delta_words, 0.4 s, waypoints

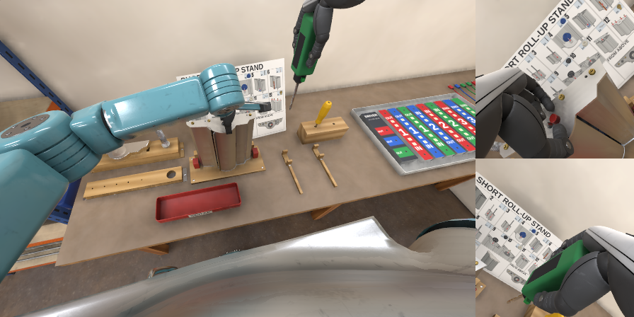R 148 195 400, 0 100 0, -20 0 98, 36, tips 16 20 124, 23 71 125, 6 71 125. L -33 385 373, 0 100 1, 20 1 -98, 12, tips 17 -28 106, 17 -67 107, 6 -43 74. Base. Camera 624, 0 84 55, 100 0 0

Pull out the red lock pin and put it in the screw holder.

R up 1 close 15t501530491i498482495m499484493 L down 1 close 5t500495500i500505500m500500499 B500500500
